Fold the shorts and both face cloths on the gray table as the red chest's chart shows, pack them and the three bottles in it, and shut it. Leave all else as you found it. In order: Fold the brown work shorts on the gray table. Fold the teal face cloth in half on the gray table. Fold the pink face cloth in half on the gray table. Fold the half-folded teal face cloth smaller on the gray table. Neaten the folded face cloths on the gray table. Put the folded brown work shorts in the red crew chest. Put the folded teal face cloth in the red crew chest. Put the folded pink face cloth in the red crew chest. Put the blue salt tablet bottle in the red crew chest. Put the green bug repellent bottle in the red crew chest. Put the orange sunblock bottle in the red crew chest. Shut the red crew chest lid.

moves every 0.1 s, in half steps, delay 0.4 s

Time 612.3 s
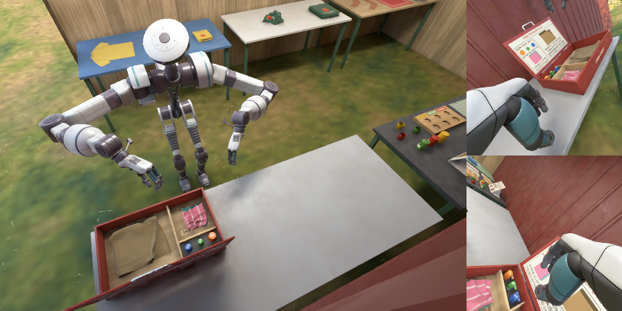C552 R410736392527590467586462466039t521529653i530588655m506588654e273724469 L499794475497598481515520597044t522474653i530410655m506410655e562770608

R516448423495524486500e542488469
R516450423495524488500e544486469
R516452423495522488500e544488471
R518454422495522488500e548492470
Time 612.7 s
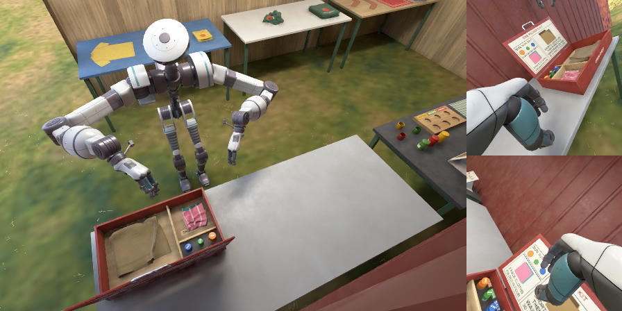C552 R413723374529587460574453452039t521529653i530588655m506588654e283723461 L499794475497598481515520597044t522474653i530410655m506410655e562770608

R516458421495522488500e550492470
R518464420495522490500e554494470
R518464422495520490500e556494470
R518464424495520490500e558494471
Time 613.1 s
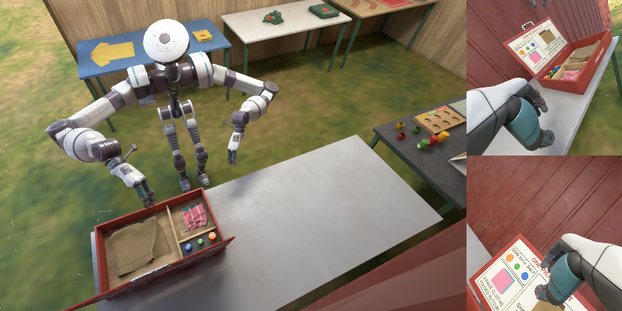C552 R417712358530584454562446442039t521529653i530588655m506588654e292720455 L499794475497598480515520597044t522474653i530410655m506410655e562770608

R518474424495520490500e560496471
R518474424495520490500e558492475
R518482426495518490500
R519482428495516490500
